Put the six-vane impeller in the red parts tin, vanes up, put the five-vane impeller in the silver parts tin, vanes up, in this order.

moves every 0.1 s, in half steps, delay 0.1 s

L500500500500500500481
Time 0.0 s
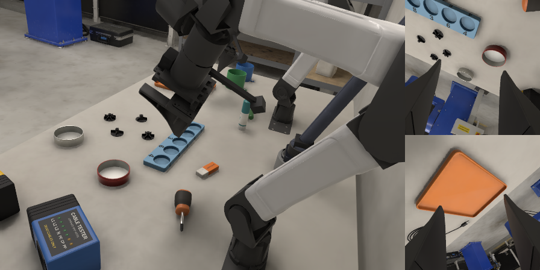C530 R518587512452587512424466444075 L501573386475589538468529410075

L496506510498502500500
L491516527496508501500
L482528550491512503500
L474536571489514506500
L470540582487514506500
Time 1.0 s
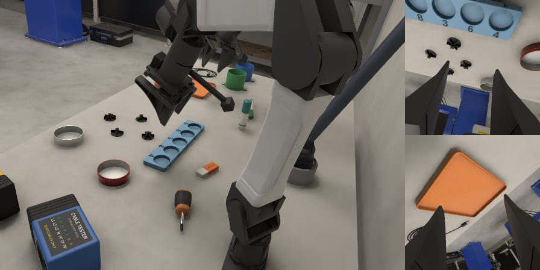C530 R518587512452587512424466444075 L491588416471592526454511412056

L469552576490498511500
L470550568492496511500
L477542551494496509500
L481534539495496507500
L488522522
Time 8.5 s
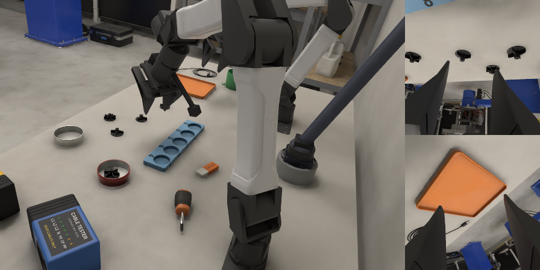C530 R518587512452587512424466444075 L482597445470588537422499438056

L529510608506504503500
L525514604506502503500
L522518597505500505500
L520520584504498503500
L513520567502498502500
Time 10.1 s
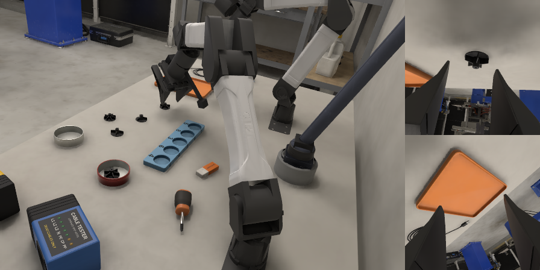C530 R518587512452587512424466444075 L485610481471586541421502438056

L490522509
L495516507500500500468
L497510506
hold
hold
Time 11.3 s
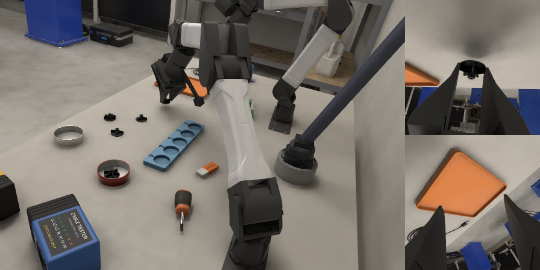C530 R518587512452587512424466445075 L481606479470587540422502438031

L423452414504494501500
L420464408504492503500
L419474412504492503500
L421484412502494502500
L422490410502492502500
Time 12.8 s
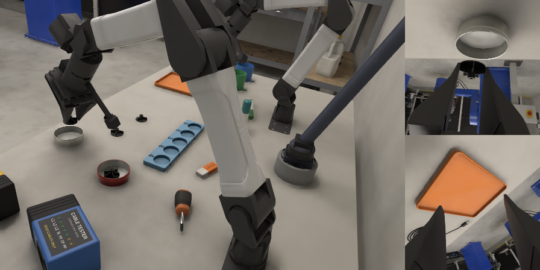C530 R518587512452587512424466445075 L431602421459584535435500424031

L498496500
hold
L498500500
L496512501500500500500
L493526503500500498500
L494542501499500494500
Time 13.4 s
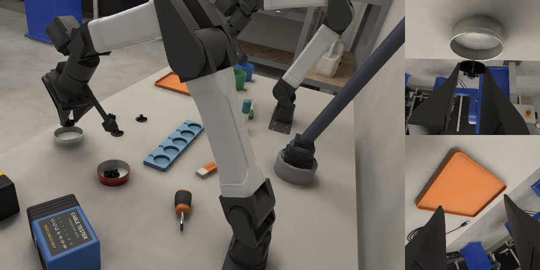C530 R518587512452587512424466444075 L430604422459584535435500424031

L498552502
L498550500499500496500
L498538500
L498526500
L498520500
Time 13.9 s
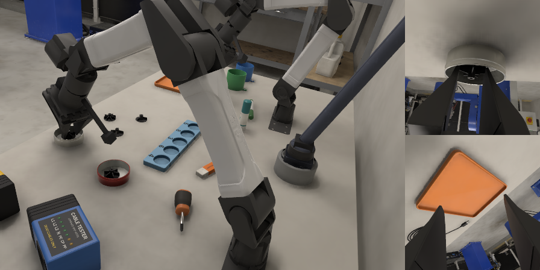C530 R518587512452587512424466444075 L430613422462586534435501424031

hold
hold
hold
L503514496498500498510
L503514496498500498508
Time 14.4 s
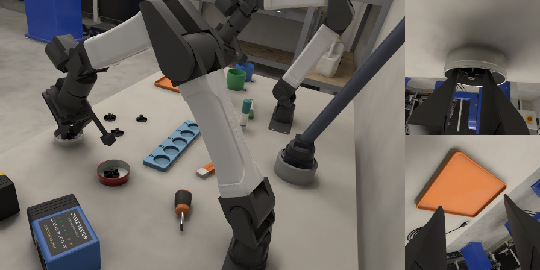C530 R518587512452587512424466444075 L430613423461585535435501424041

hold
hold
L505498495
L508468491
L512436486
L512408488502500500500
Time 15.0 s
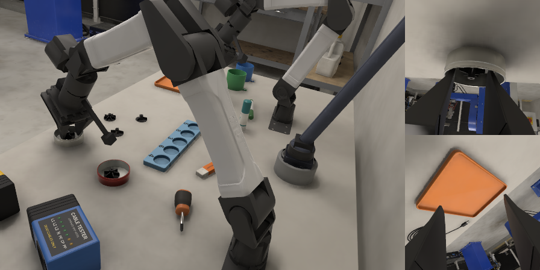C530 R518587512452587512424466444075 L431611421463586534435501424039

L514400488504500503517
L523404484
L528422478
L524444480
L516464488
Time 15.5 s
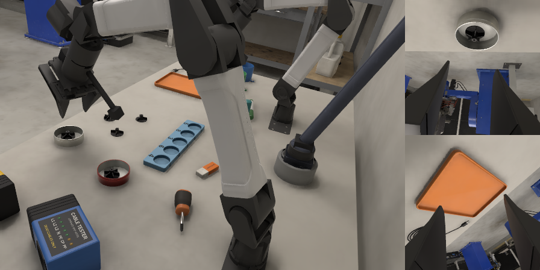C530 R518587512452587512424466445075 L436591417462586535435502424056

L509480493
hold
hold
hold
hold
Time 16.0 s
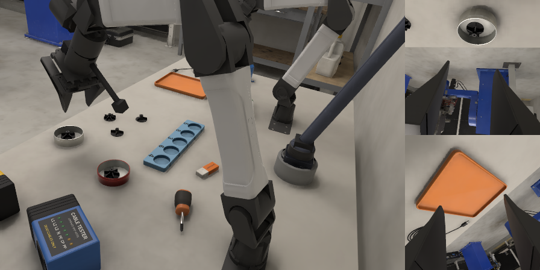C530 R518587512452587512424466444075 L438589416462586534435502424056

hold
hold
hold
hold
hold
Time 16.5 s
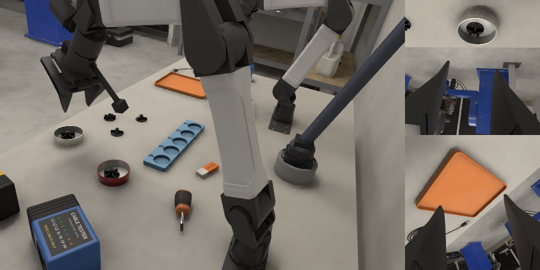C530 R518587512452587512424466444075 L438589416462586534435502424056

done
